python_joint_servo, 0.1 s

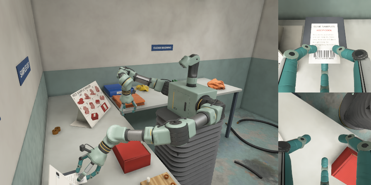R joints 111 41 -96 117 -116 130 120, 395 -220 182, -11 -21 -97, 1 98 -21, 72, tips 0 -44 147, 38 22 147, -38 22 146. L joints 93 20 -104 66 -136 59 -15, 775 132 86, 69 -3 -72, 32 -88 35, 41, tips 0 29 147, 25 -14 146, -25 -14 146. Torso joints 277. Base. Camera 831 783 701, -44 -83 -33, -89 46 2
right.servo_j([1.938, 0.710, -1.672, 2.046, -2.026, 2.261, 2.100])
right.gripper.move(0.072)
right.move_thumb(0.000, -0.044, 0.147)
right.move_index(0.038, 0.022, 0.147)
right.move_middle(-0.038, 0.022, 0.146)
left.servo_j([1.616, 0.348, -1.820, 1.161, -2.375, 1.021, -0.267])
left.gripper.move(0.041)
left.move_thumb(0.000, 0.029, 0.147)
left.move_index(0.025, -0.014, 0.146)
left.move_middle(-0.025, -0.014, 0.146)
torso.move(0.277)
base.move(0.000, 0.000, 0.000)

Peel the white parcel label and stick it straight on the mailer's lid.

right.gripper.move(0.073)
left.servo_j([1.612, 0.339, -1.817, 1.137, -2.365, 1.013, -0.281])
left.gripper.move(0.035)
left.move_thumb(0.000, 0.026, 0.147)
left.move_index(0.023, -0.013, 0.146)
left.move_middle(-0.023, -0.013, 0.146)
